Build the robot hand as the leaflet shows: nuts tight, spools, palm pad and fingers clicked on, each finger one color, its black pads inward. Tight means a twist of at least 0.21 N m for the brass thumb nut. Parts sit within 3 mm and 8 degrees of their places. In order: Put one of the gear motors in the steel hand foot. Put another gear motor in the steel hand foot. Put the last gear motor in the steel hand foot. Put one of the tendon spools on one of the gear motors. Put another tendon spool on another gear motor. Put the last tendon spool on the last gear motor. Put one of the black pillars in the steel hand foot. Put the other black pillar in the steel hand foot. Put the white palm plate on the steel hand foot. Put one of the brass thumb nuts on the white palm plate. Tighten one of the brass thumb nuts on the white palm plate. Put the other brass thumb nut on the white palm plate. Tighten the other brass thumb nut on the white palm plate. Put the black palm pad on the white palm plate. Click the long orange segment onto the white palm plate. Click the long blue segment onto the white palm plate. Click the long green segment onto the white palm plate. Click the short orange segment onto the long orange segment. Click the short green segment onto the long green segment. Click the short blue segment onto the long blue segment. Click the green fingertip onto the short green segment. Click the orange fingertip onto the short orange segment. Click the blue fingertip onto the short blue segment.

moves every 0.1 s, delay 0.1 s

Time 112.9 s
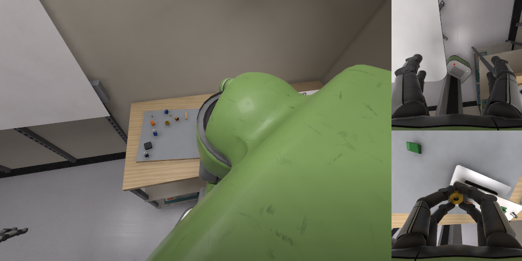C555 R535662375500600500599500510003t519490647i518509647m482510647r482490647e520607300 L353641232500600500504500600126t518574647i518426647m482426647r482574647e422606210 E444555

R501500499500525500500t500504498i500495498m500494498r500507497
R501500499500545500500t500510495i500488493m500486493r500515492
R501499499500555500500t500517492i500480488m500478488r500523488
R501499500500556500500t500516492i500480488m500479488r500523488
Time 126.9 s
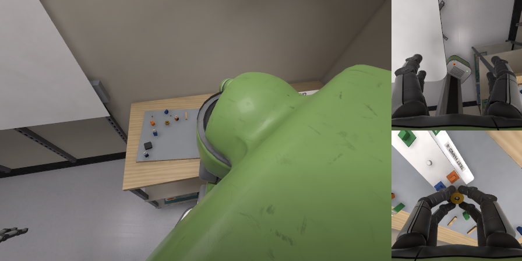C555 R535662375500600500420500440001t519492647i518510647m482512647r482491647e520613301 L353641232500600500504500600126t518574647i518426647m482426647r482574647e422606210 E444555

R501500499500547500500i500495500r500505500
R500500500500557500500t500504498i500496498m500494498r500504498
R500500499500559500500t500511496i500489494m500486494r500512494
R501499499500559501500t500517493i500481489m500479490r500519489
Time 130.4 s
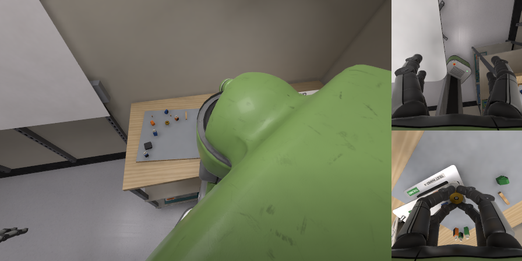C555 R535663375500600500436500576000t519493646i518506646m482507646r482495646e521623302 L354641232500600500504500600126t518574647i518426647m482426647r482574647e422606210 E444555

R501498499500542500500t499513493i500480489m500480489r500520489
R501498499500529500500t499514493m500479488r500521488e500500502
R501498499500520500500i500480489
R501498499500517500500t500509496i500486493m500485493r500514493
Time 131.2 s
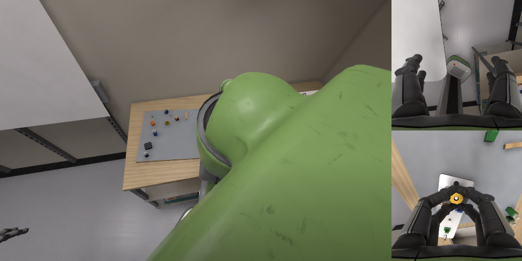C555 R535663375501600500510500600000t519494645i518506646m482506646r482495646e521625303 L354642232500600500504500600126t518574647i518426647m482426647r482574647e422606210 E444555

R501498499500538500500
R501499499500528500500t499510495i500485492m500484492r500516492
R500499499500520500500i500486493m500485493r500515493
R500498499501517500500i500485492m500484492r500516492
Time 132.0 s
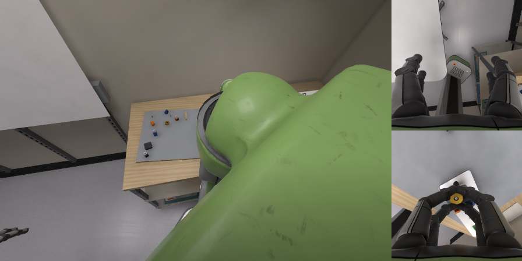C555 R535663375501600500573500569000t519494646i518506646m482506646r482495646e521628305 L353642232500600500504500600126t518574647i518426647m482426647r482574647e422607210 E444555

hold
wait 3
R500498499
hold
hold
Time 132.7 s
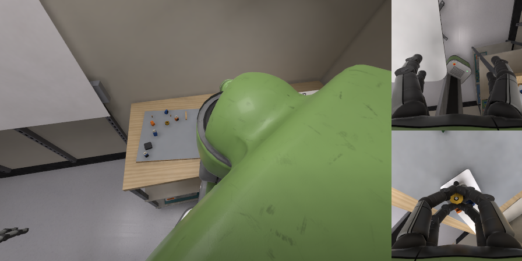C555 R535663375501600500575500567000t519494646i518506646m482506646r482495646e521628305 L353642232500600500504500600126t518574647i518426647m482426647r482574647e422607210 E444555

hold
Rt499503498i500493496m500493496r500507496
Rt499491500i500508499m500507499r500492499
Rt499483501i500517501m500517501r500482501
Rt500482501i500519501m500518501r500480501
Rm500514501r500482501
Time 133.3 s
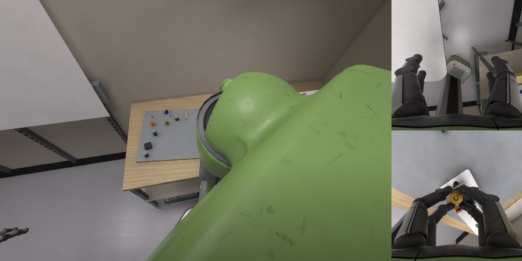C555 R535663375501600500575500567025t518479646i518519646m482519646r482481646e521628305 L353642232500600500504500600126t518574647i518426647m482426647r482574647e422607210 E444555

Rt500496500i500506500m500506500r500493500
Ri500501500m500505501r500499500
R501499499t500501500m500505501r500502500
R501495499m500506501
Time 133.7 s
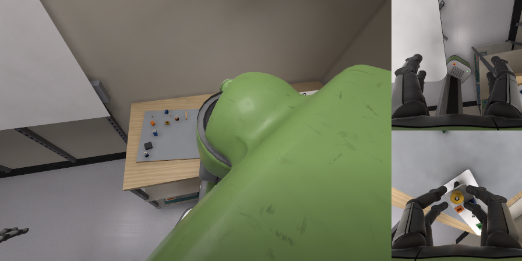C555 R535663375501600500575500566034t518475646i518525646m482522646r482474646e521628305 L354642232500600500504500600126t518574647i518426647m482426647r482574647e422607210 E444555

R501492499500496500500
R501491499500476500500
R501492499500455501500m500499500
R501494499500445500500
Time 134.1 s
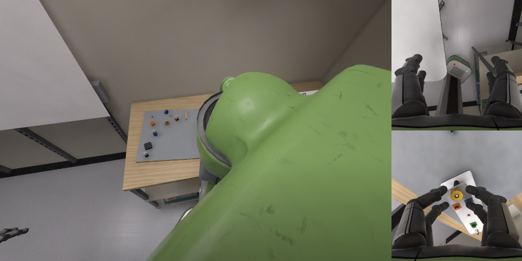C555 R535660375500600500548500588033t519475646i518525646m482527647r482475646e521624304 L353642232500600500504500600126t518574647i518426647m482426647r482574647e422607210 E444555

R500498499500444500500
R500500499500444500500
R501499499500443500500
R501499499500443500500
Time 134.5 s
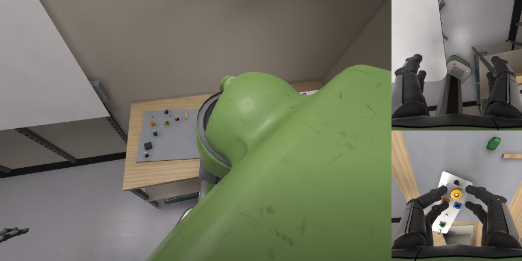C555 R535659375500600500467500594033t519475646i518525646m482525647r482475646e521620303 L353642232500600500504500600126t518574647i518426647m482426647r482574647e422607210 E444555

R501499499500444500500
R500500499500444500500
R500500499500443500500
R501499499500443500500
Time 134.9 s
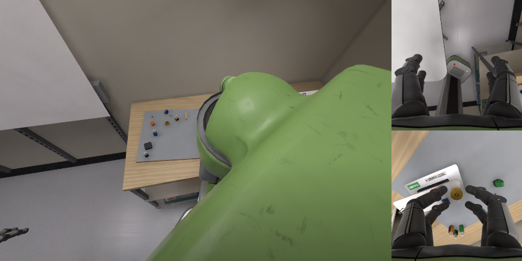C555 R535659375500600500407500538033t519475646i518525646m482525647r482475646e520616302 L353642232500600500504500600126t518574647i518426647m482426647r482574647e422607210 E444555

R501499499500443500500
R499499501500443500500
R497500504500444500500
R495500503500444500500
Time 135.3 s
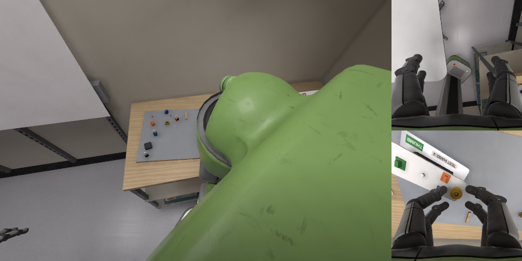C555 R534659376500600500410500456033t519475646i518525646m482525647r482475646e520612302 L353642232500600500504500600126t518574647i518426647m482426647r482574647e422607210 E444555

R493499501500443500500e498498501
R492499498501443500500e498502499
R493500497501447501500e498502497
R496503497500467500500e499502498
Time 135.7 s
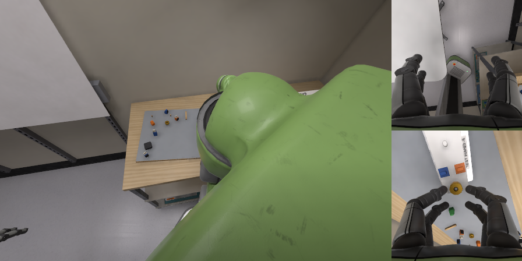C555 R531659376500600500463500407033t519475646i518525646m482525647r482475646e520611302 L353641232500600500504500600126t518574647i518426647m482426647r482574647e422606210 E444555

R498507498500488500500
R500506499
hold
hold
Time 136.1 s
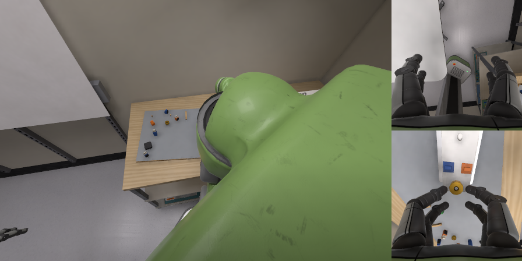C555 R530661376500600500482500402033t519475646i518525646m482525647r482475646e519612301 L353641232500600500504500600126t518574647i518426647m482426647r482574647e422606210 E444555

hold
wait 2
R500502499500502500500t500505500i500495500m500494500r500505500
R500504499500503500500t500511500i500490500m500489500r500511500
R501503499t500511500i500489500m500488500r500512500
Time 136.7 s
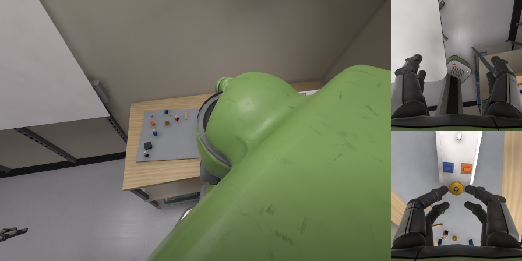C555 R530662376500600500480500402025t519480647i518521646m482520647r482480647e519613301 L353641232500600500504500600126t518574647i518426647m482426647r482574647e422606210 E444555

Rt500502499i500497499m500496499r500503499
R501502498t500513493i500479490m500483491r500516491
Rt500525486i500464479m500469480r500530481
Rt500531483i500458474m500466476r500534477
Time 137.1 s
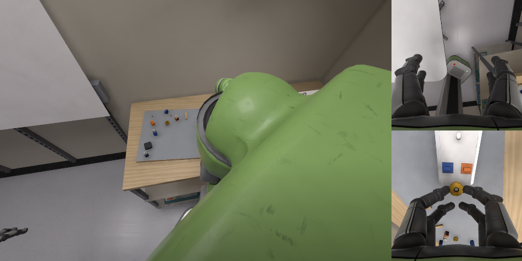C555 R530662376500600500479500402021t519481646i518518645m482505641r482494641e519613301 L354641232500600500504500600126t518574647i518426647m482426647r482574647e422606210 E444555

Ri500460475m500474482r500526483
Rt500532483i500457474m500472482r500528482
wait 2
R501500499500501500500
R501500499500507500500
R501500500500513500500
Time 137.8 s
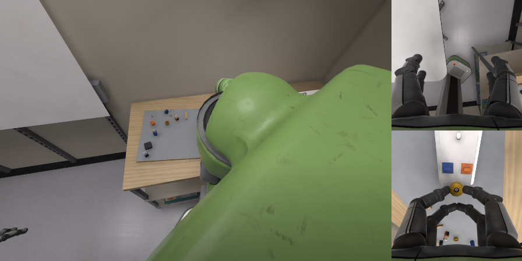C555 R530662376500600500476500403020t518482646i518518645m482504641r482495641e519613301 L354641232500600500504500600126t518574647i518426647m482426647r482574647e422606210 E444555

R501500501500516500500
R502500501500516500500
R502500501500516500500
R502500501500516500500
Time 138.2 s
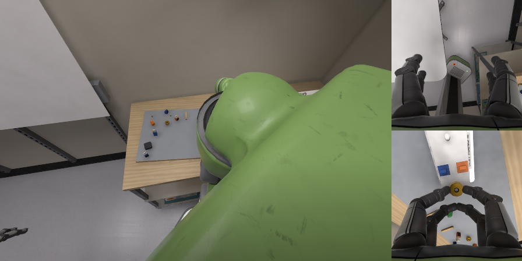C555 R531662377500600500454500411020t518482646i518518645m482504641r482495641e520614302 L354641232500600500504500600126t518574647i518426647m482426647r482574647e422606210 E444555

R502500500500516500500
R502500500500516500500
R502500500500516500500
R502500500501516501500
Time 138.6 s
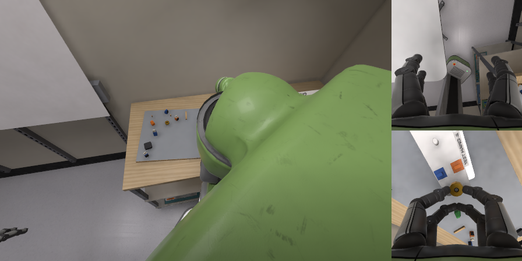C555 R531662378501600500437500422020t518482646i518518645m482504641r482495641e520615303 L354641232500600500504500600126t518574647i518426647m482426647r482574647e422606209 E444555

R502500500501516501500
R502500500500515500500
R502500499500510500500
R501500499
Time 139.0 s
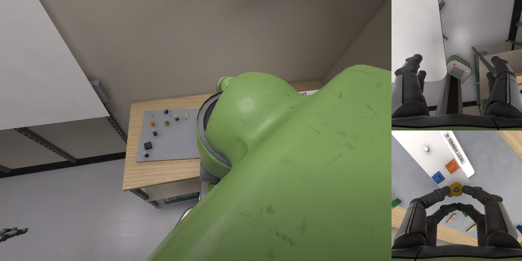C555 R532662378500600500421500438020t518482646i518518645m482504641r482495641e520617304 L353641232500600500504500600126t518574647i518426647m482426647r482574647e422606210 E444555

hold
hold
R501500499500507500500
R502500500500514500500
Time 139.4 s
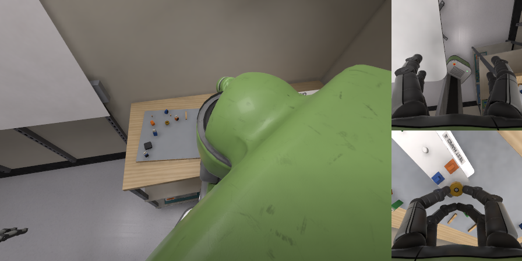C555 R532662379500600500419500442020t518482646i518518645m482504641r482495641e520617304 L353641232500600500504500600126t518574647i518426647m482426647r482574647e422606210 E444555

R503500500500516500500
R503500499500516500500
R503500499500517500500
R503500499500516501500
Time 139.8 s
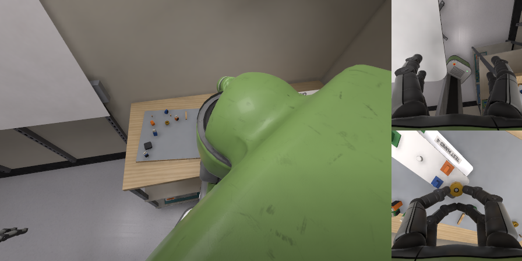C555 R533662379501600500407500463020t518482646i518518645m482504641r482495641e520618305 L353641232500600500504500600126t518574647i518426647m482426647r482574647e422606210 E444555

R502499499500510501500
R501500499500504500500
hold
Ri499457473m500472480
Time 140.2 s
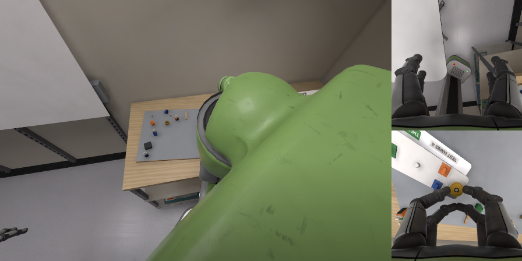C555 R533662379500600499404500471020t518482646i518518646m482504641r482495641e521618306 L354641232500600500504500600126t518574647i518426647m482426647r482574647e422606210 E444555

Rt501525489i499466482m500478487r500522487
Rt500509497i500487496m500492496r500508496
Rt500499500i500500501m500500501r500500501
Rt500499500i500501500m500501500r500499500
Rt500499500i500501500m500501500r500499500
Rt500499499i500502499m500501499r500499499
Rt500497500i500504500m500503500r500497500
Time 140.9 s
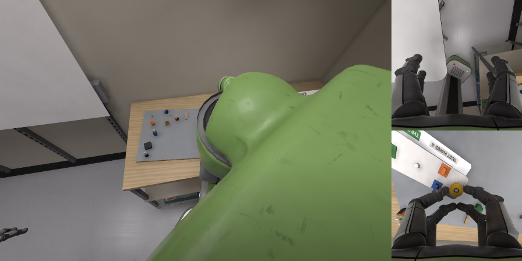C555 R533663379500600499404500471026t518479646i518521646m482507642r482492642e521618306 L353641232500600500504500600126t518574647i518426647m482426647r482574647e422606210 E444555

Rt500497500i500504500m500503500
Ri500502500m500505501r500495501
Rm500511503r500490503
Rt501500500m500512503r500489503
